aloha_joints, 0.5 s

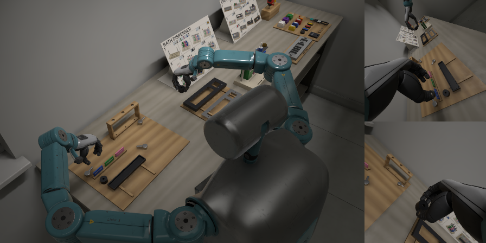R joints 113 47 -103 88 -99 56 -146, 622 -254 247, 0 0 -100, 98 20 0, 25, tips 15 28 124, 24 67 125, 6 68 125. L joints 96 50 -82 76 113 -70 -46, 568 250 224, 0 0 -100, -35 94 0, 35, tips 15 -22 124, 24 -72 126, 6 -72 125. Torso joints 291. Base. Camera -175 481 1139, 51 -47 -72, -68 -74 1
[1.682, 0.868, -1.425, 1.334, 1.979, -1.225, -0.809, 0.36, 0.015, -0.022, 0.124, 0.024, -0.072, 0.126, 0.006, -0.072, 0.125, 1.981, 0.821, -1.802, 1.530, -1.727, 0.986, -2.551, 0.26, 0.015, 0.028, 0.124, 0.024, 0.067, 0.125, 0.006, 0.068, 0.125, 0.291, 0.000, 0.000, 0.000]

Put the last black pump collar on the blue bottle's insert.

[1.682, 0.869, -1.425, 1.337, 1.979, -1.223, -0.808, 0.36, 0.016, -0.022, 0.124, 0.024, -0.072, 0.126, 0.006, -0.072, 0.125, 1.981, 0.820, -1.803, 1.530, -1.727, 0.987, -2.552, 0.10, 0.016, 0.042, 0.120, 0.023, 0.059, 0.123, 0.006, 0.062, 0.123, 0.291, 0.000, -0.003, -0.018]
